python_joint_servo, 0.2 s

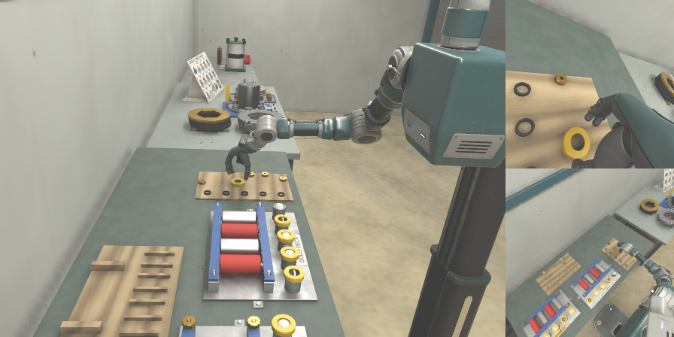R joints -3 46 3 86 21 -58 45, 471 -510 52, -1 0 -100, 75 -66 -1, 57, tips 15 11 124, 24 83 125, 6 83 125, -10 40 66, -21 39 59. Torso joints 871. Base. Camera 495 815 693, -5 -91 -42, -100 3 5
arm.servo_j([-0.058, 0.803, 0.047, 1.508, 0.367, -1.011, 0.786])
arm.gripper.move(0.057)
arm.move_thumb(0.015, 0.011, 0.124)
arm.move_index(0.024, 0.083, 0.125)
arm.move_middle(0.006, 0.083, 0.125)
arm.move_ring(-0.010, 0.040, 0.066)
arm.move_little(-0.021, 0.039, 0.059)
torso.move(0.871)
base.move(0.000, 0.000, 0.000)

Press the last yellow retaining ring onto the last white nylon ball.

arm.servo_j([-0.048, 0.779, 0.031, 1.461, 0.345, -0.967, 0.781])
arm.gripper.move(0.055)
arm.move_thumb(0.015, 0.013, 0.124)
arm.move_index(0.024, 0.081, 0.125)
arm.move_middle(0.006, 0.081, 0.125)
arm.move_ring(-0.010, 0.041, 0.065)
arm.move_little(-0.022, 0.040, 0.059)
